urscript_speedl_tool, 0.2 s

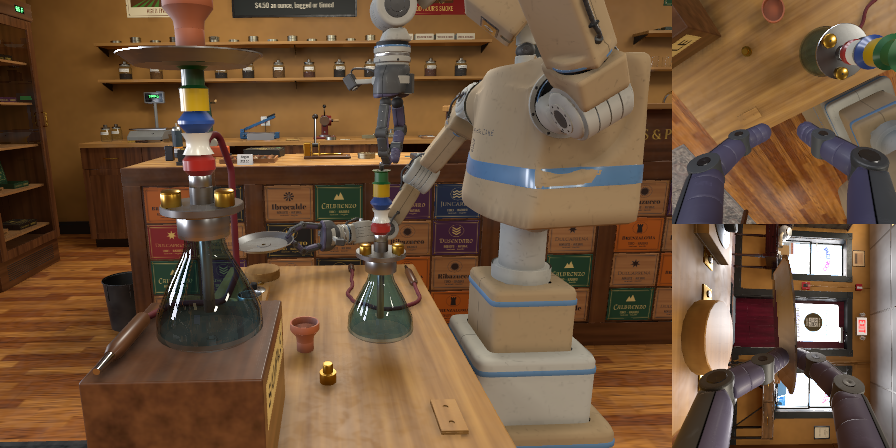R -135 356 1369, -91 -4 -42, 3 -100 2, 0, tips 0 -4 143, 0 8 147. L 93 77 851, 0 100 0, 42 0 91, 22, tips 0 20 146, 0 -19 147. Base. Camera 462, 0 22 97, 100 1 0

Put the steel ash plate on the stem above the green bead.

speedl(in_tool([0.111, 0.186, -0.004, -0.07, 0.70, 0.02]), a=5) # right
rq_move(254) # right
set_thumb([0.000, 0.000, 0.000]) # right
set_index([0.000, 0.000, 0.000]) # right
speedl(in_tool([0.000, 0.003, -0.001, 0.00, 0.00, 0.00]), a=5) # left
rq_move(209) # left
set_thumb([0.000, 0.000, 0.000]) # left
set_index([0.000, 0.000, 0.000]) # left
set_base([0.000, 0.000, 0.00])
